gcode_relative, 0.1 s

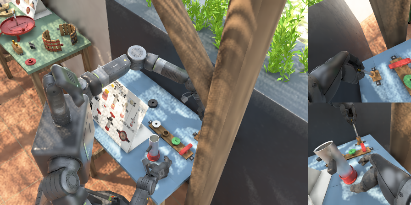R 362 88 39, -21 79 -58, 97 26 -1, 79, tips 15 0 125, 23 94 126, 6 94 126, -10 40 66, -22 40 59. L 607 254 161, 0 0 -100, -77 64 0, 3, tips 15 -35 124, 24 -54 125, 6 -53 125, -10 -40 61, -21 -40 55. Base. Camera 298 -715 1352, 3 68 -74, 100 -3 2

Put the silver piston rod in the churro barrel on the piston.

T1 G91 G1 X0.0 Y0.0 Z0.0 A0.0 B0.0 C0.0 S78.8
T2 G91 G1 X0.3 Y0.5 Z7.2 A0.0 B0.0 C0.0 S0.0
